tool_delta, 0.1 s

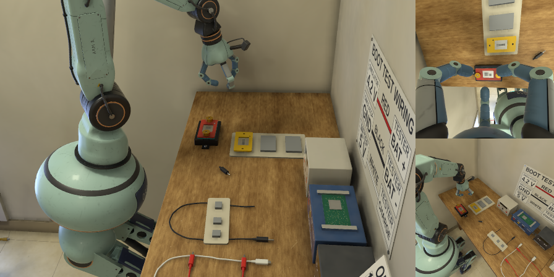R 30 615 1292, 24 97 9, -62 23 -75, 45, tips 0 -31 133, 27 15 132, -26 16 132. Camera 811, -2 53 85, 100 4 0

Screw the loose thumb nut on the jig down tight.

done
